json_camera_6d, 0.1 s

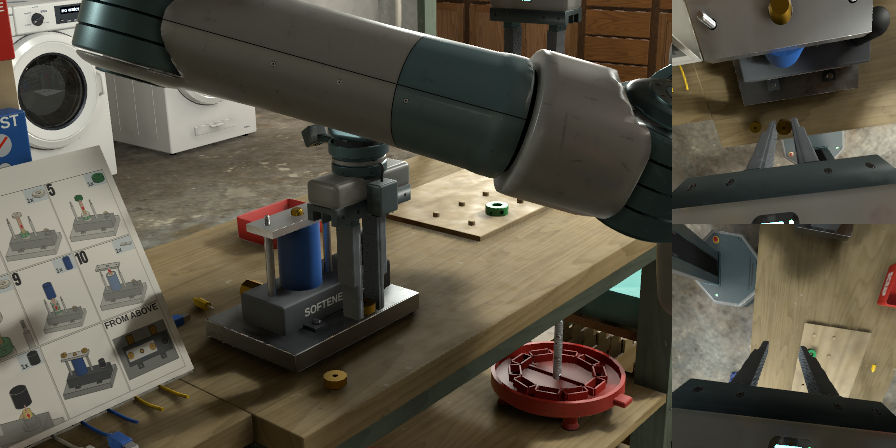R 300 -189 1431, 4 94 33, -73 -20 65, 56. L 34 95 1133, 4 95 32, 69 -26 68, 27. Base. Camera 538, -4 -94 -32
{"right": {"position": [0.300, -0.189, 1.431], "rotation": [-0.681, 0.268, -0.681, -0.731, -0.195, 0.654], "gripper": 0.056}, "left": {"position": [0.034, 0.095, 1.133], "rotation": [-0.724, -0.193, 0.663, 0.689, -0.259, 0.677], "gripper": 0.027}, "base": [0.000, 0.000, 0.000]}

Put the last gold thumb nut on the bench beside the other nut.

{"right": {"position": [0.300, -0.189, 1.431], "rotation": [-0.681, 0.269, -0.681, -0.731, -0.195, 0.654], "gripper": 0.056}, "left": {"position": [0.041, 0.149, 1.135], "rotation": [-0.505, -0.253, 0.825, 0.861, -0.202, 0.466], "gripper": 0.000}, "base": [0.000, 0.000, 0.000]}
